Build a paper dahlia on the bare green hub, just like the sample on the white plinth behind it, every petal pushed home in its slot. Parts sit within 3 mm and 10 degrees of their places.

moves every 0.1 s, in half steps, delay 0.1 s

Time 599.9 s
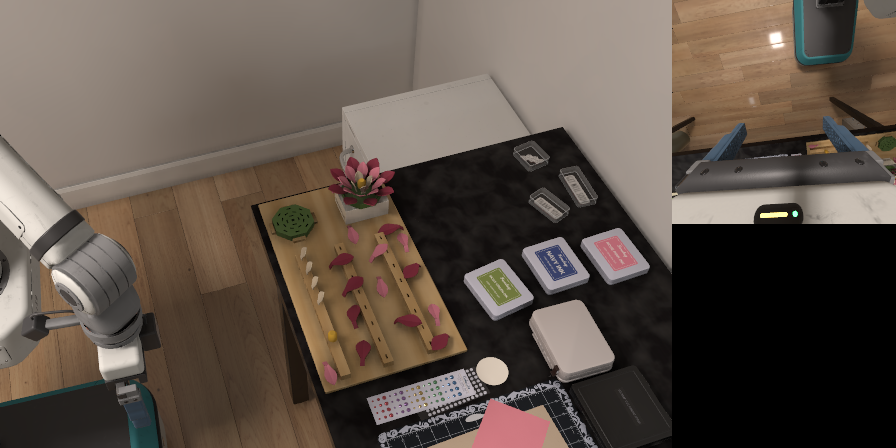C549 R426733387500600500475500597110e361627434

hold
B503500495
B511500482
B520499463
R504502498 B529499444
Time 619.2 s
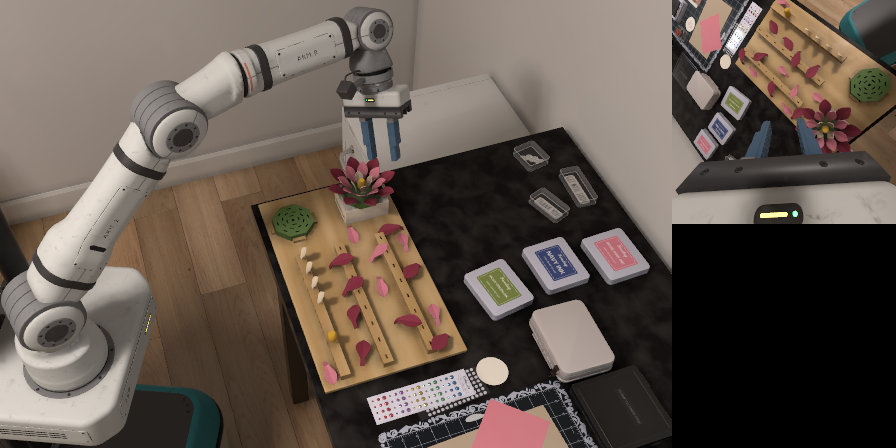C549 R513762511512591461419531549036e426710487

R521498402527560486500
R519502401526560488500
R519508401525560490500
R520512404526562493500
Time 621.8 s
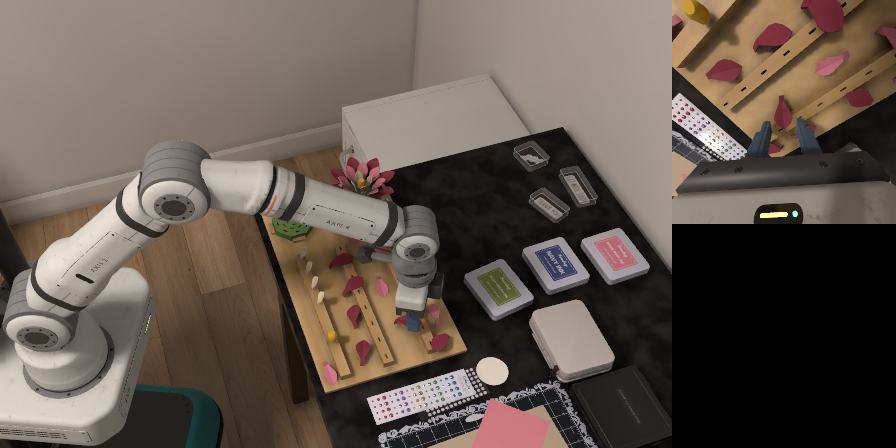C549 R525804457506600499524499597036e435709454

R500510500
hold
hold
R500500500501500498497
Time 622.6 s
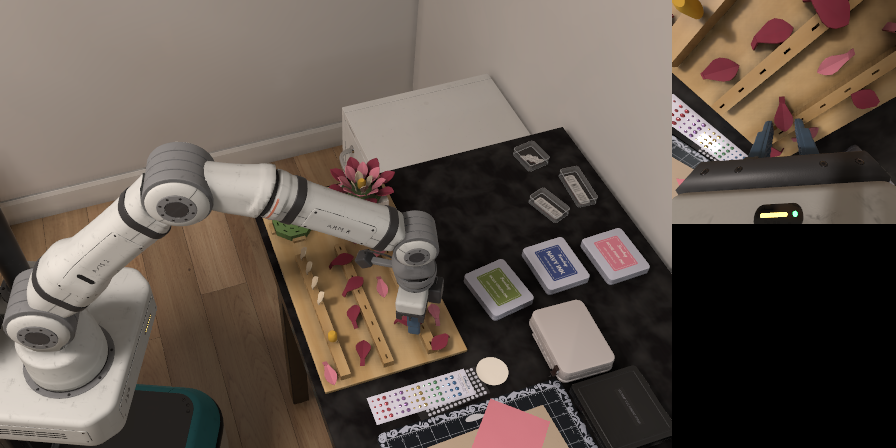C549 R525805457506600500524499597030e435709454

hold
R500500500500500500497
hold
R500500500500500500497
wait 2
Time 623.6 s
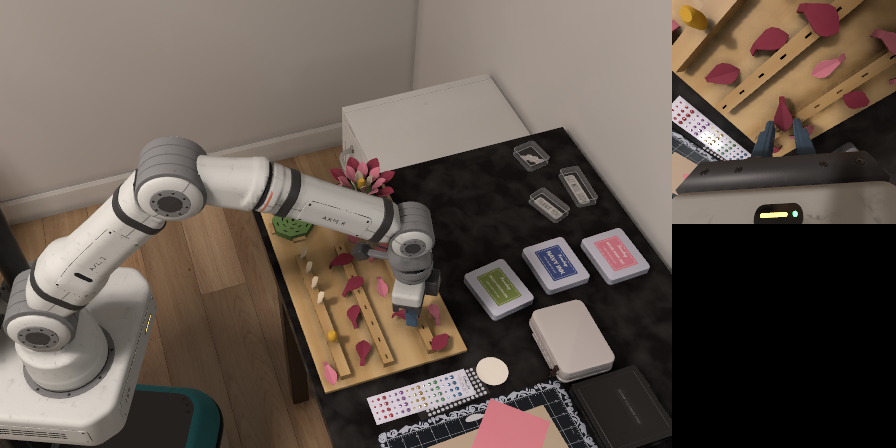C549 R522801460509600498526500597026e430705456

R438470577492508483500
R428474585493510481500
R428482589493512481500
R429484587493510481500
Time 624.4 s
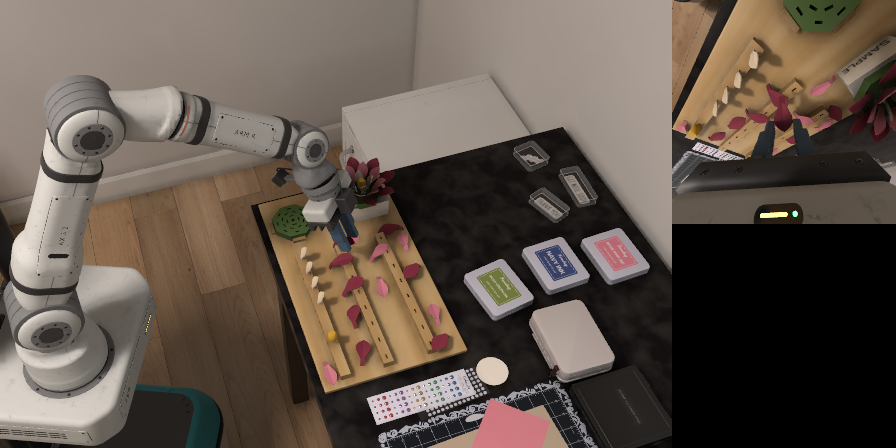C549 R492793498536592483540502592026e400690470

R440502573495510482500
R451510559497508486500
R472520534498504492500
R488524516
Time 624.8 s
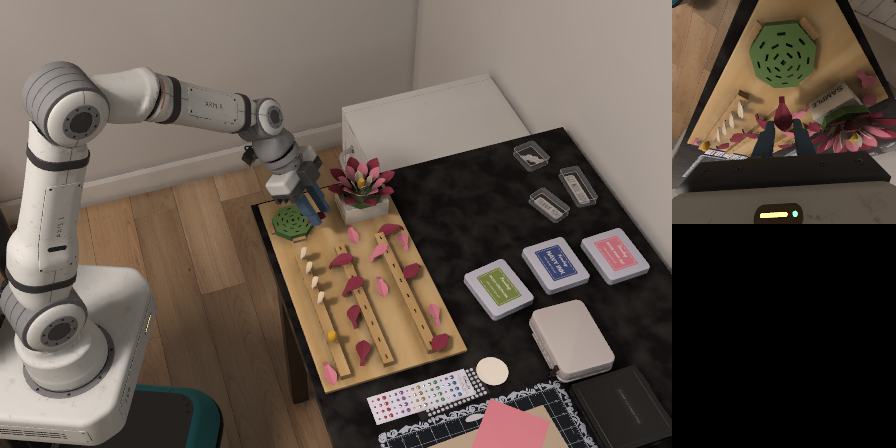C549 R482794510545586477545500590026e396689476

R498518503
hold
hold
hold
hold
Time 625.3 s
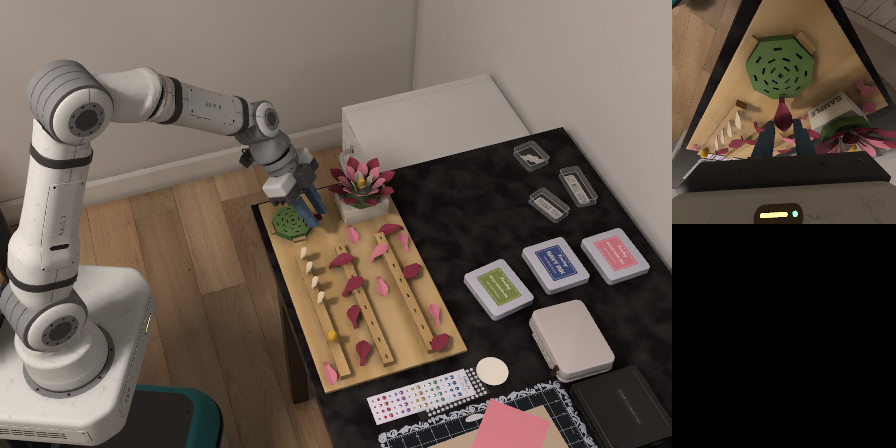C549 R481797511545587478545500590026e397690476

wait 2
R501502503502498501500
R501504503503498502500
R502504501
hold
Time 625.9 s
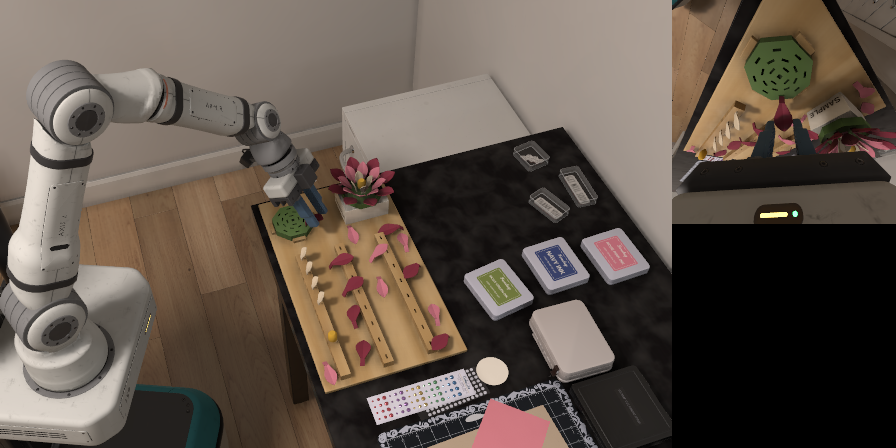C549 R482797511544587479544499590026e397690476

R500502500
R500504500
R500506500
R500506500
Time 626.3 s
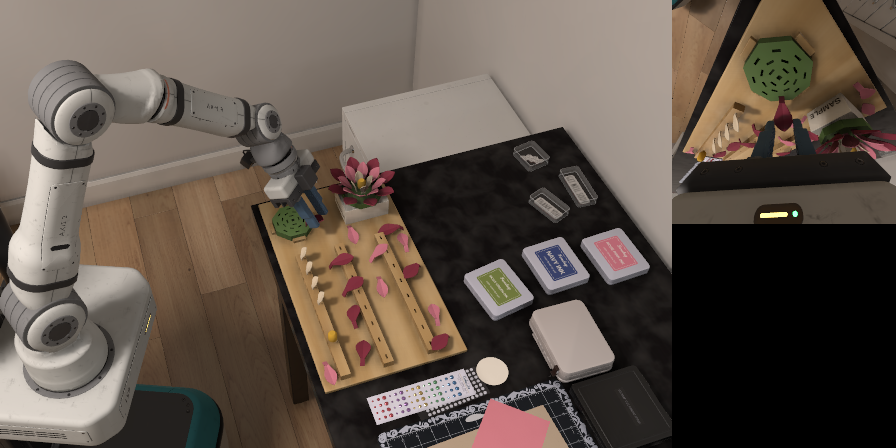C549 R482798511544587479544499590026e397690477

hold
hold
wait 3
R499504502500498500500
R499508502
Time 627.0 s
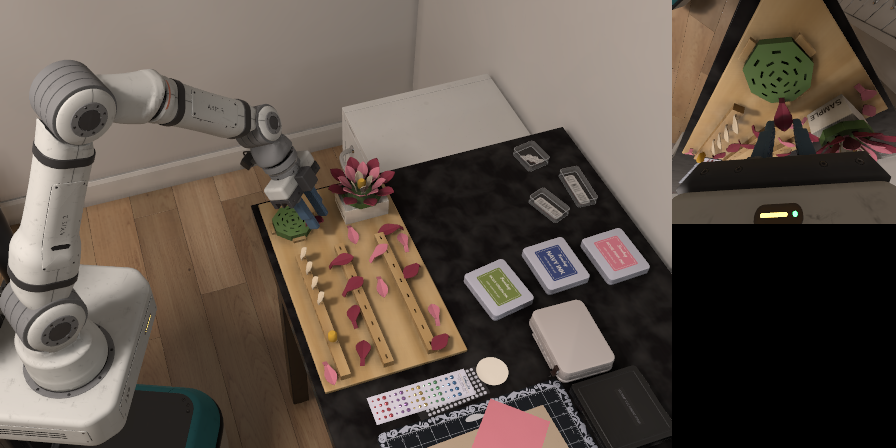C549 R482799511544587479544499590026e398690477

R500510500
R500508500
hold
R500502500501500498504
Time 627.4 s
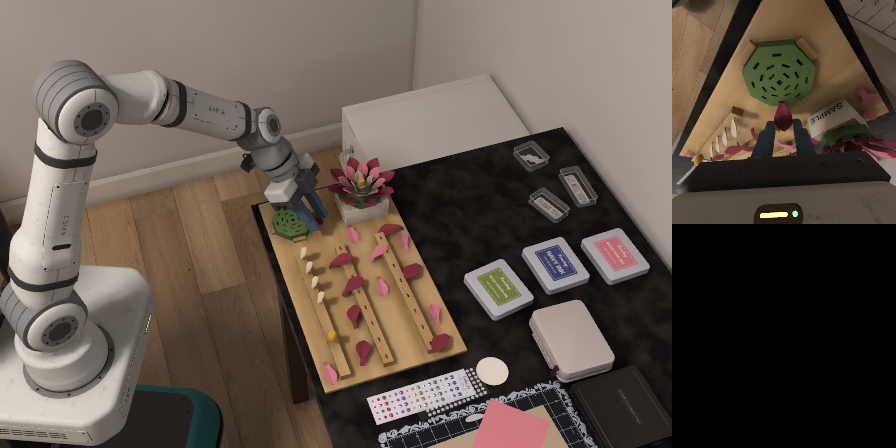C549 R482801511544587480543499590026e398691477

hold
hold
hold
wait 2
R497484498502502501500
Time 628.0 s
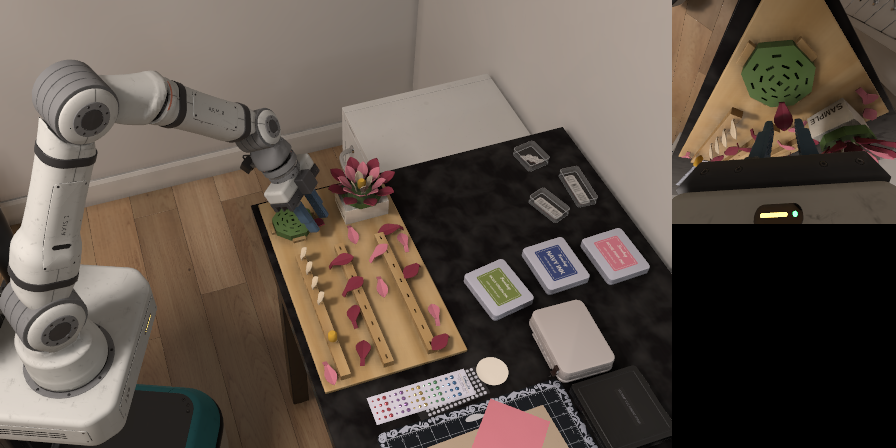C549 R482801511545587480543498590030e398691477

R500470493504506500506
R518472471513522501500
R540484447524538503500
R555494431530548505500
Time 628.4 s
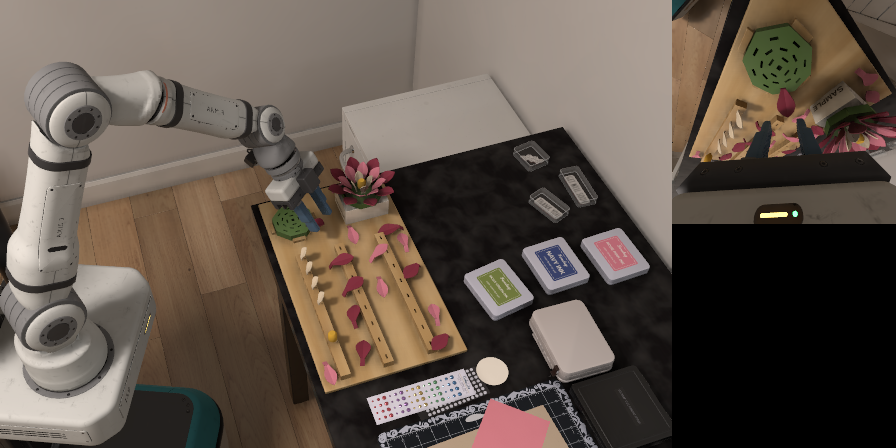C549 R484796507542589481553493584036e397689475

R561496422530554505500
R564498420529558506500
R565500418526560507500
R565500418525560509500
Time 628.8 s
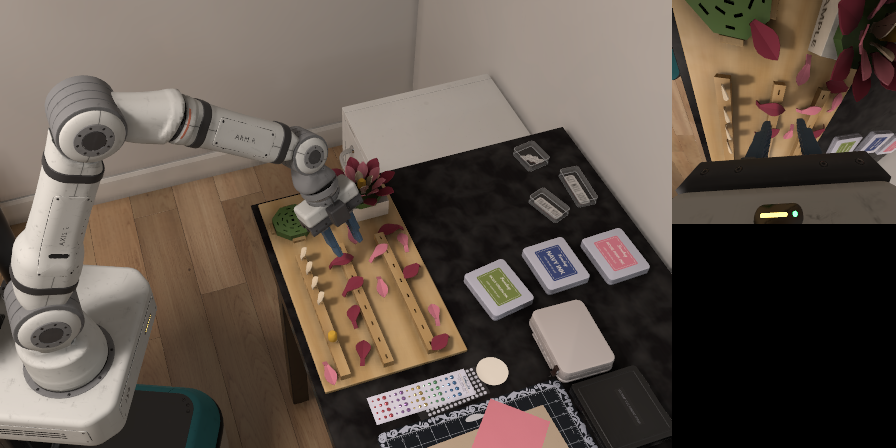C549 R499795488530595487586479547036e406692467

R564500420524560508500
R563498419521560508500
R563498419520560510500
R565500418519562512500
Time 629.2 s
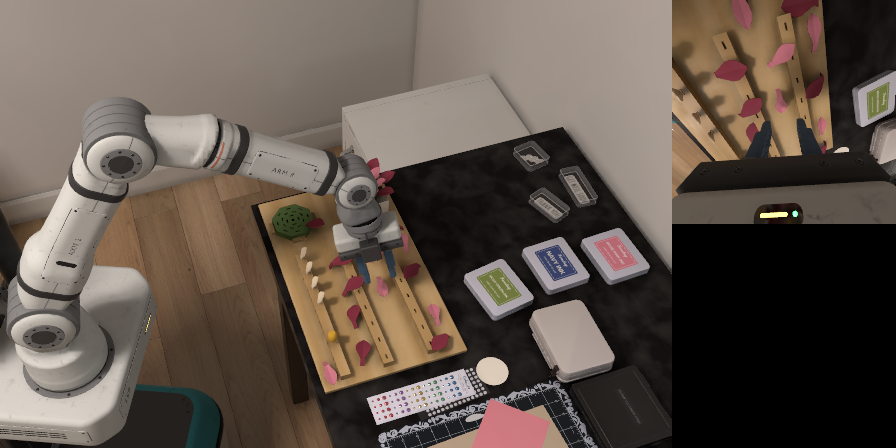C549 R511795473519598492598481507036e415695463

R565500418517562511500
R563500422514562511500
R561500422511560512500
R554504432509552513500
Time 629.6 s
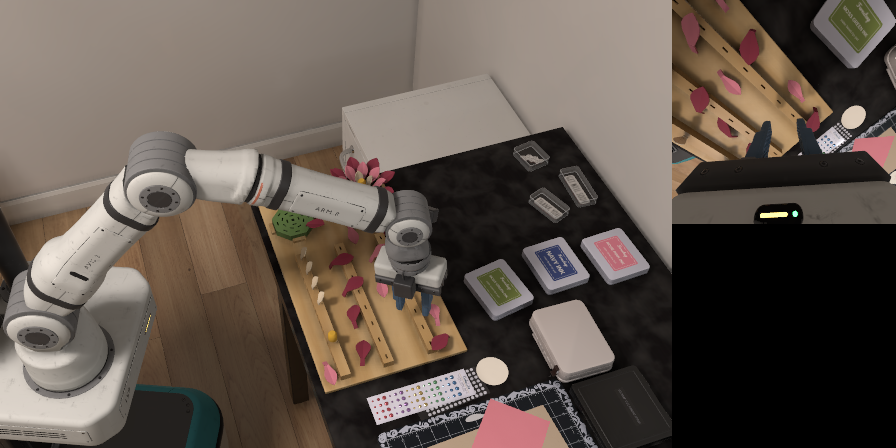C549 R527795453506600498589493454036e434708453

R543508447508542510500
R527516468504526505500
R511522486501510503500
R502514497
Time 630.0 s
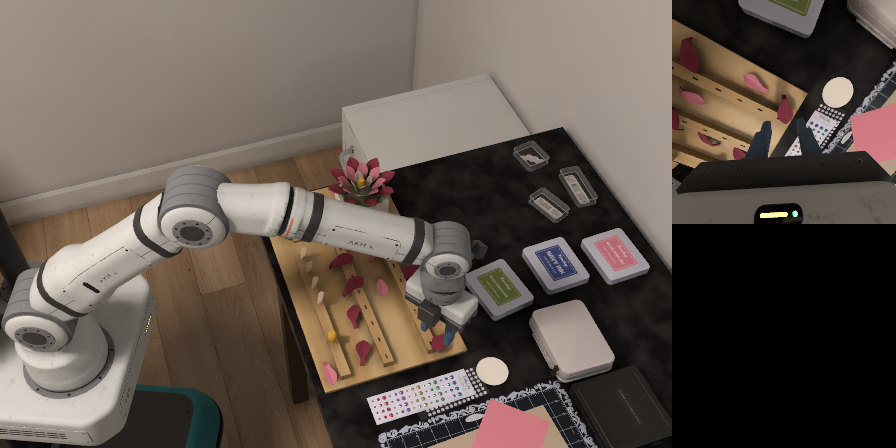C549 R533799445501600501577500436036e442716449

hold
hold
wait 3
R500500500
R500500500500502500500
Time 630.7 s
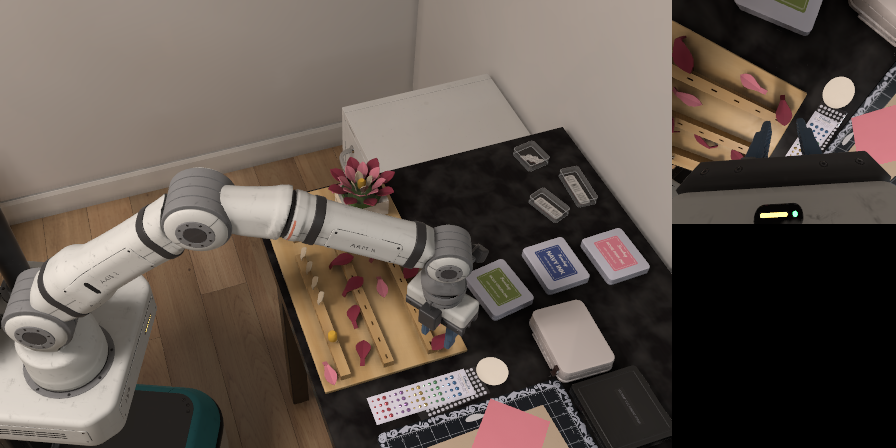C549 R533799445501600501577500437036e442717449

hold
hold
R501512503501500498500
R502522504502500497500
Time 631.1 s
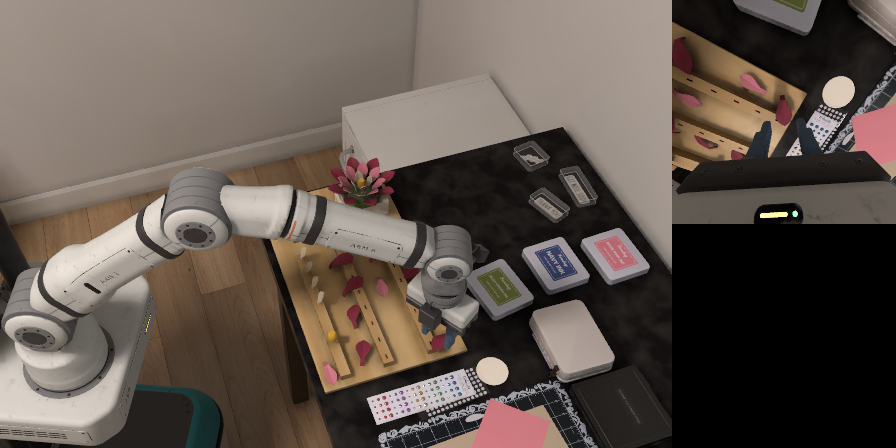C549 R533800445501600501577500436036e442717449

R503524502
R502520501501500498500
R500514500
R500510500
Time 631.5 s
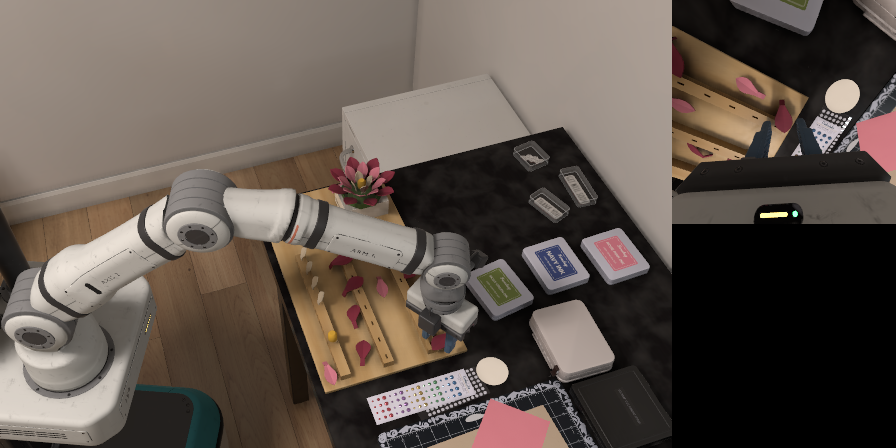C549 R534804445503600502577499436036e443717449

hold
hold
R497498501500500500497
hold
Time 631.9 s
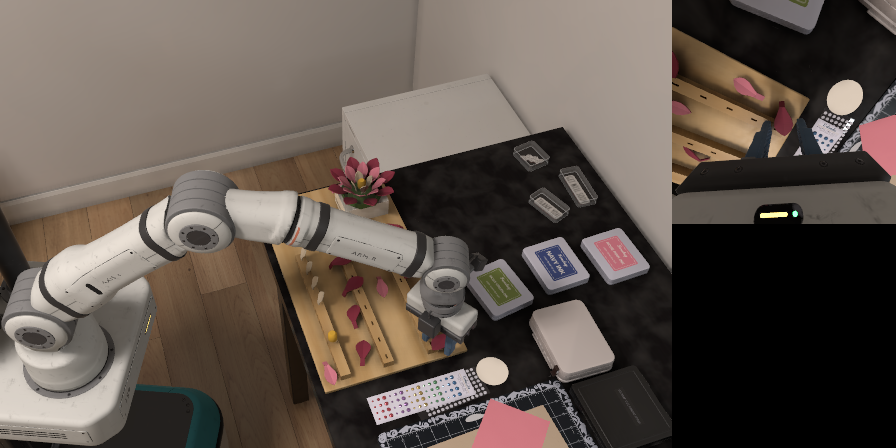C549 R534805445503600502577499436036e443718449

R500500500
R500500500500500500497
hold
R500498500500500500497
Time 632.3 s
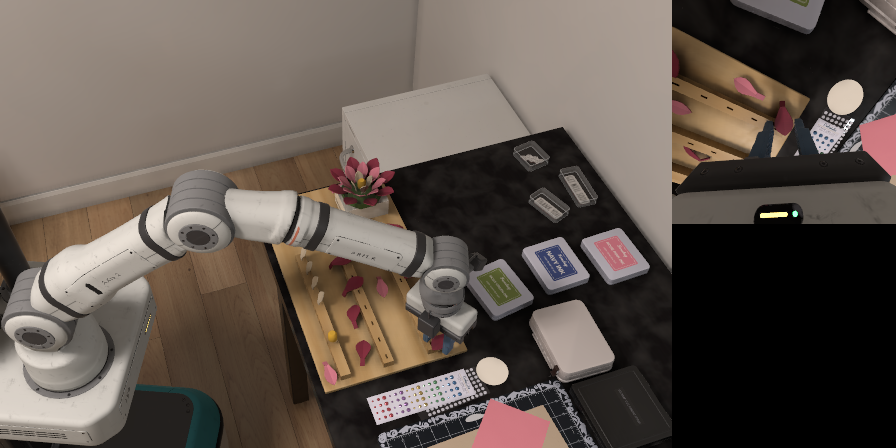C549 R534806445503600502577499436030e443718449

hold
R500500500500500500497
hold
R500500500500500500497
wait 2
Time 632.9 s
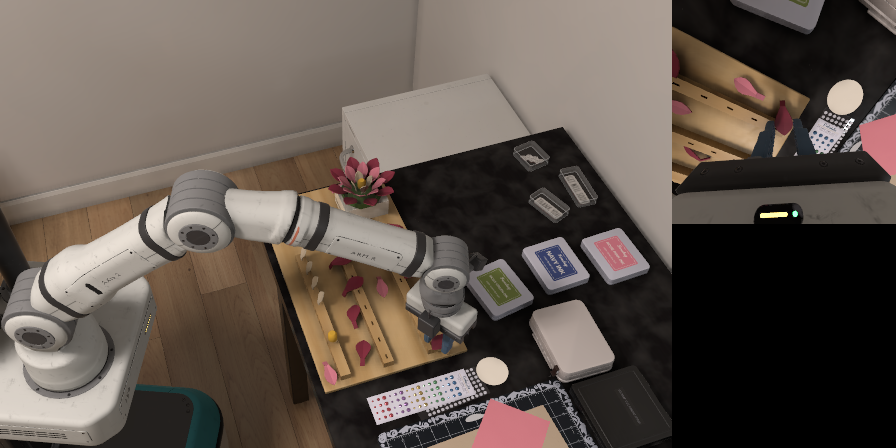C549 R534805445503600502577499436026e443718449

R495486504
R486472510499498502500
R463466529493496503500
R441472548490496505500
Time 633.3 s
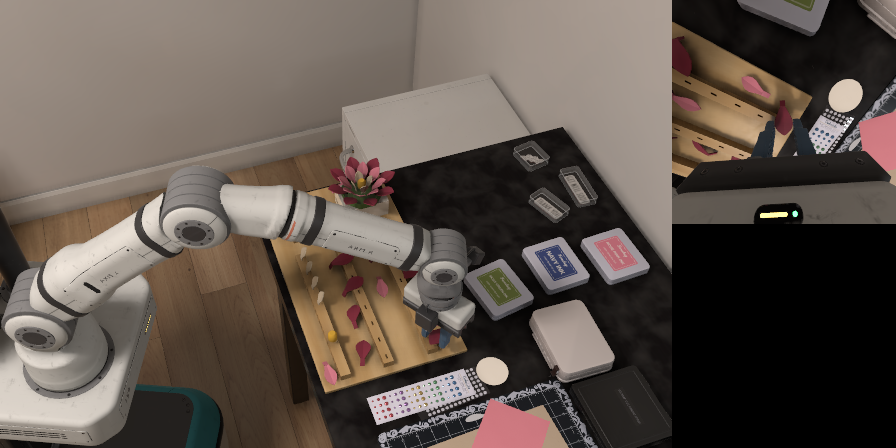C549 R530801448501600500578499437026e440714451

R425474564489494507500
R417480568486492508500
R414484573485492509500
R413486575486492510500
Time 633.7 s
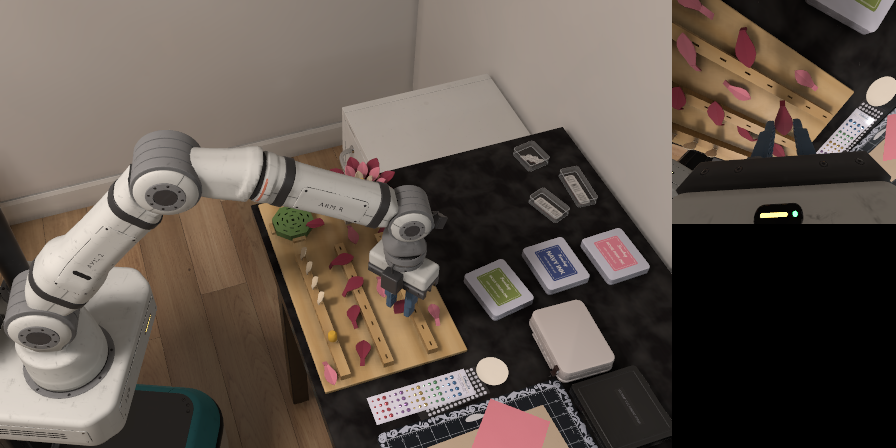C549 R513796463497599490581497441026e428704459

R412488572486492510500
R412488572486492510500
R412488572486492510500
R414490573486494510500
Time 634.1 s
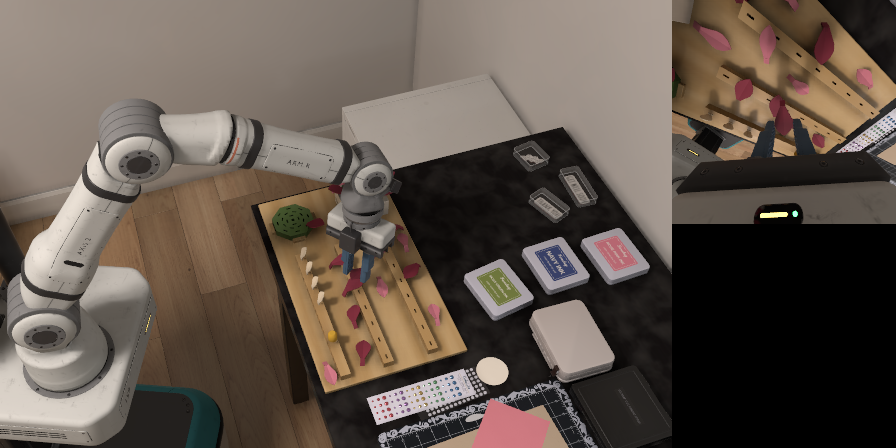C549 R494794479491597479585497447026e418697467

R414492573486494510500
R414496573486492510500
R412498572486492510500
R416500570488494511500
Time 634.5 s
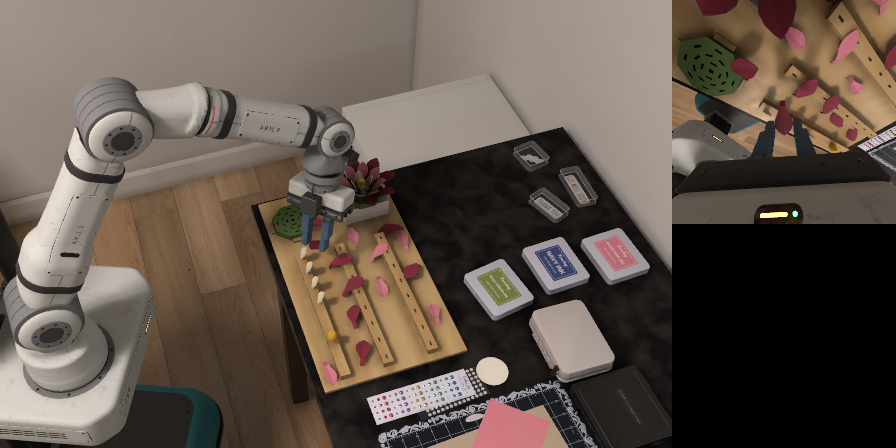C549 R478793493486594470587497452026e411695473

R428506561491494511500
R443514549492496509500
R465520530494498506500
R484522514
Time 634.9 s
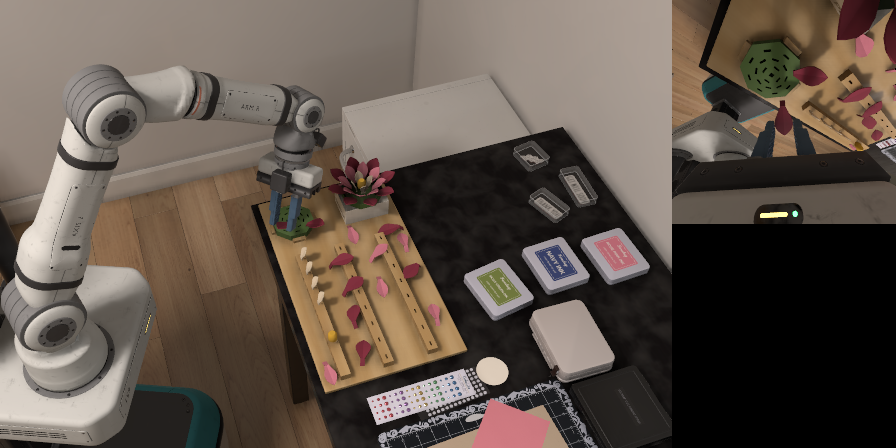C549 R463795506482590461589499455026e407696481

R495516504
hold
hold
hold
hold
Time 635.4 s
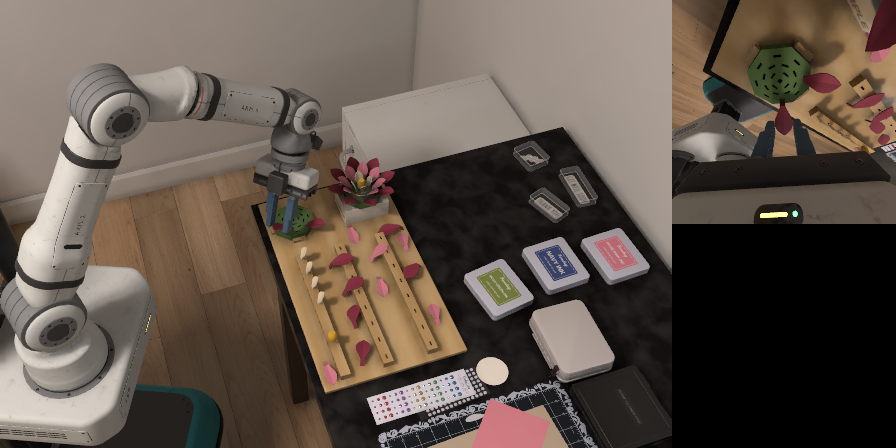C549 R462797506481590462589500455026e408696482

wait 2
R501502498501496498500
R499504497505492496500
hold
R500502500501498498500
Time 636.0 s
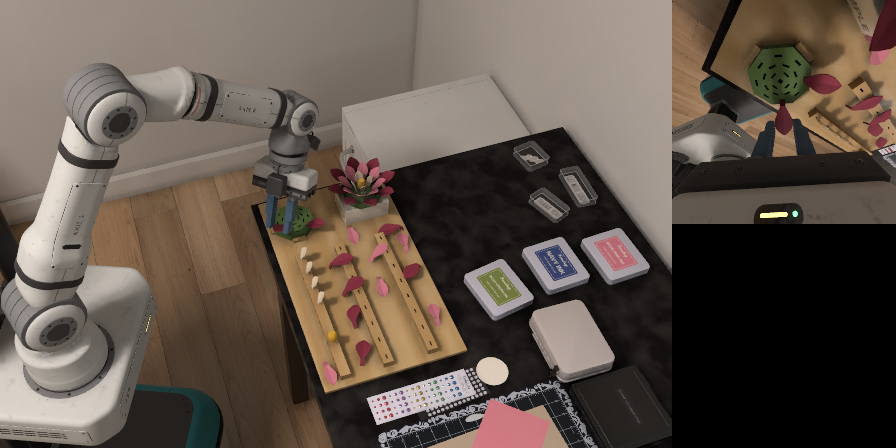C549 R462798506484592463591499458026e406695481

hold
R500504500
R498504499
R500506500
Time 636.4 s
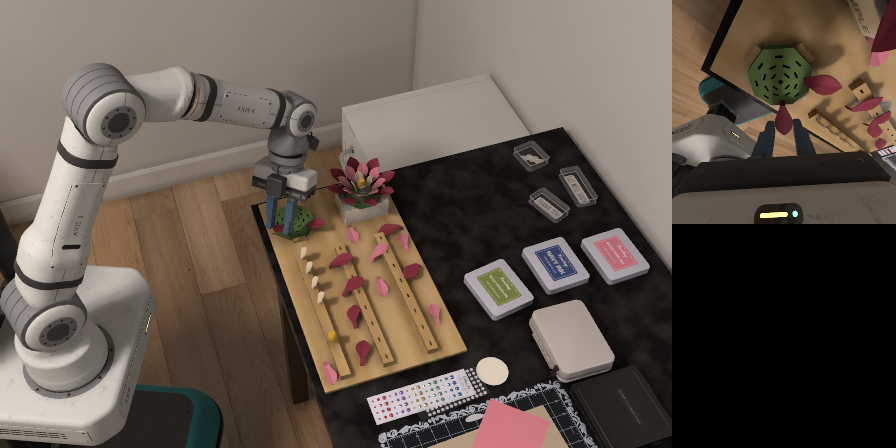C549 R462799506484591463591499459026e407695481

hold
hold
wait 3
R500504500
R500510500
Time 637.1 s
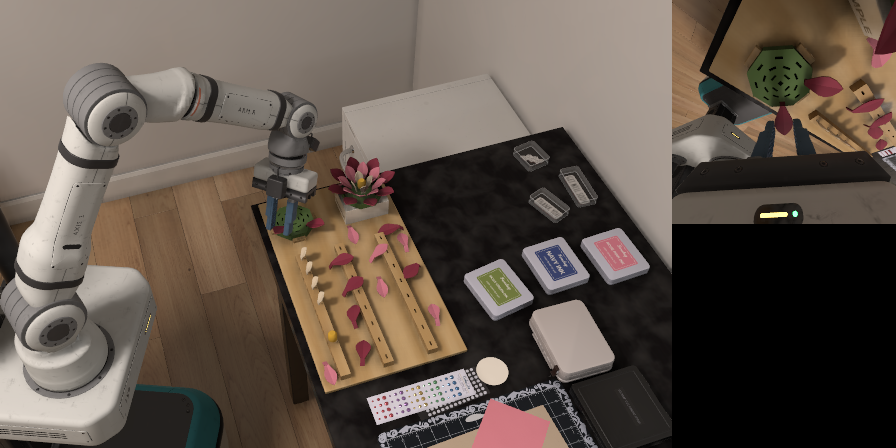C549 R462799506484591463591499458026e407696481

R500512500503500499500
R500508500
hold
R500500500500500500504
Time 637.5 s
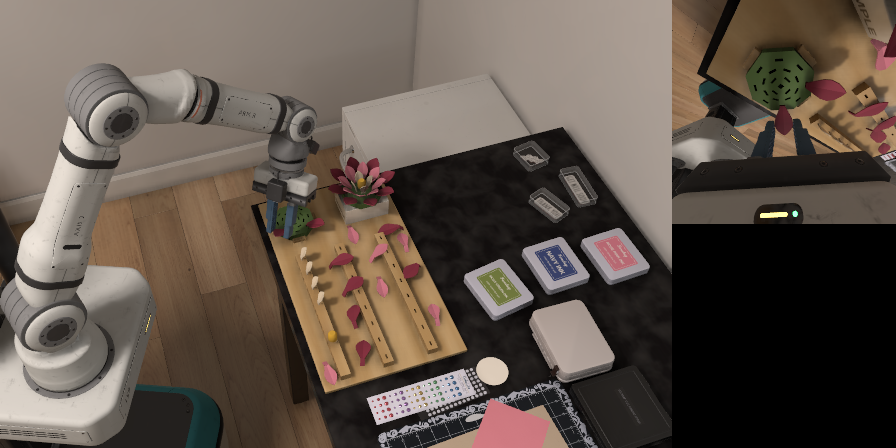C549 R462801506485592464591499458026e407696481

R500500500
hold
hold
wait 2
R503484502
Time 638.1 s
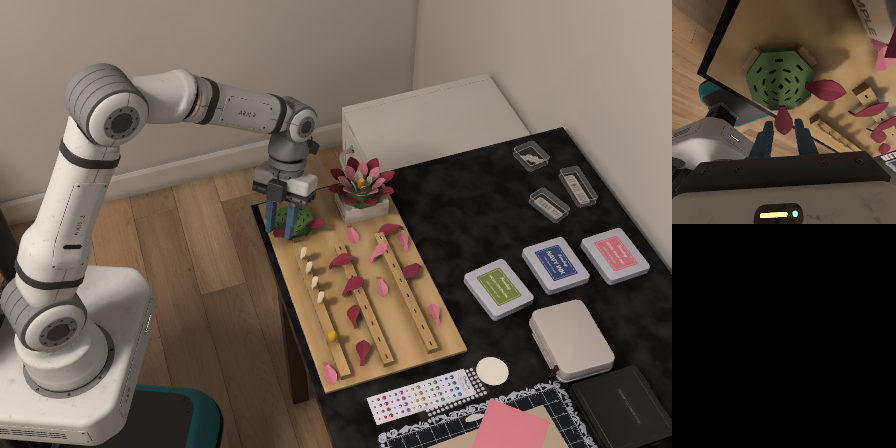C549 R462801506485592464591499458030e407696481

R512472503501500498506
R538472493505504496500
R567482480509506494500
R588492468511508493500
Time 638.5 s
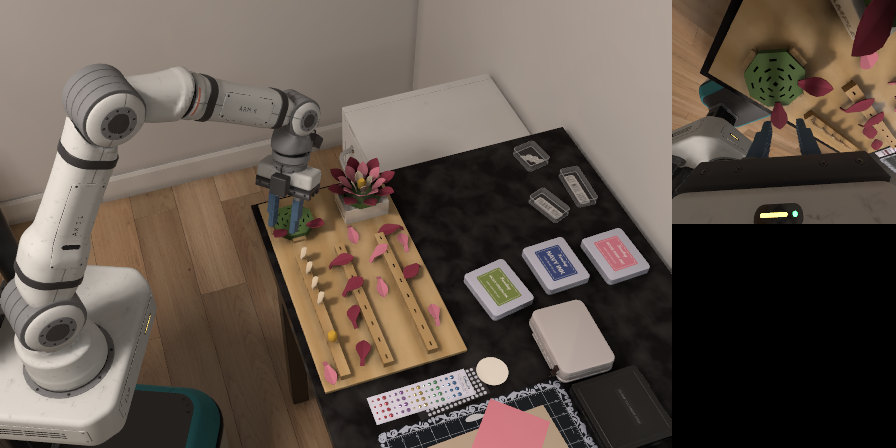C549 R468796505486593466590498457036e409696479

R598496465514510492500
R602498462515510491500
R604498462515510491500
R604498462514510492500
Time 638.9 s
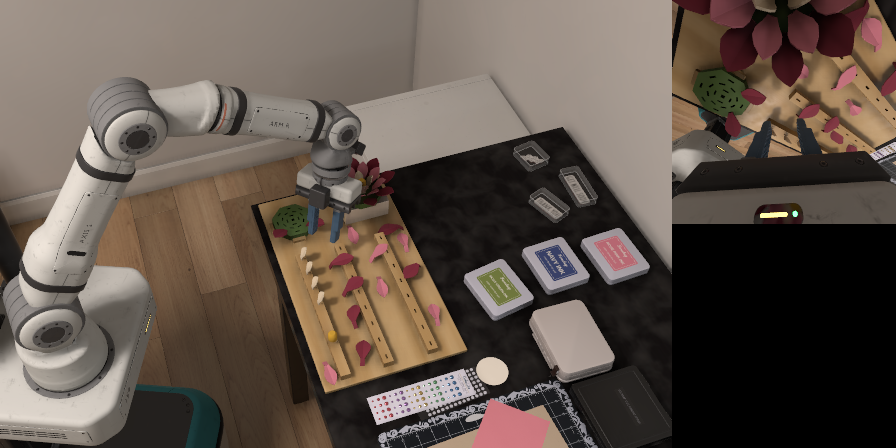C549 R489796497489597478587498450036e419700475

R604500462514510492500
R601498464515510491500
R596498464515510491500
R584502468511508493500
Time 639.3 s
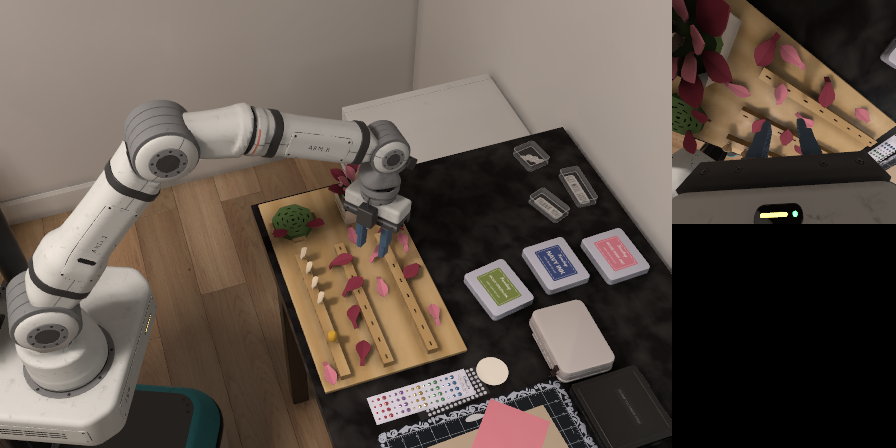C549 R511795489493599489582499443036e431708470

R567510476509506494500
R539516487505504496500
R516520493
R503514499501500498500
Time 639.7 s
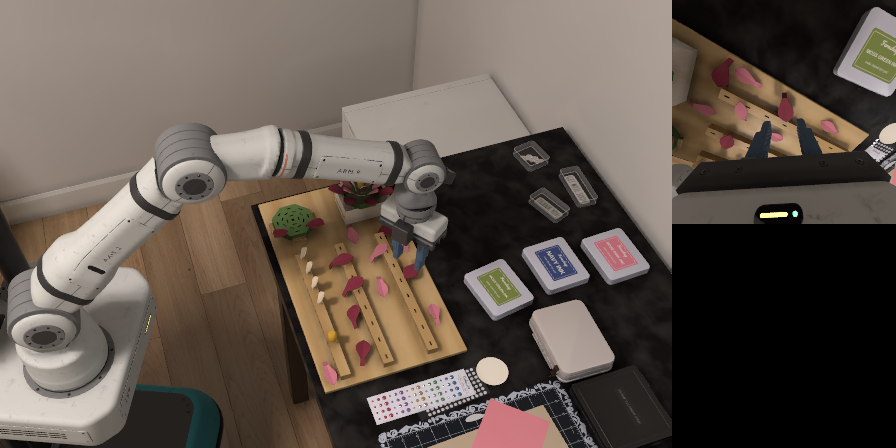C549 R523797484496600495580500440036e437713468

hold
hold
hold
hold
hold
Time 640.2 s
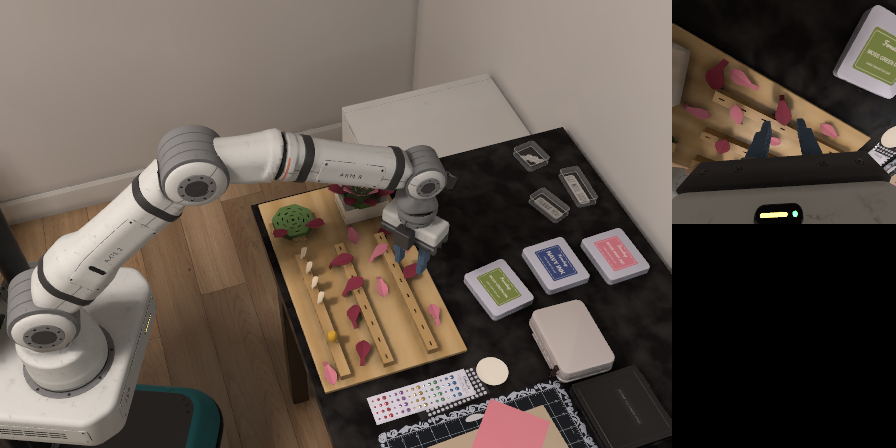C549 R524799484497600495580500440036e438714468

hold
R498512499
R498522499
R498524499
R500520500
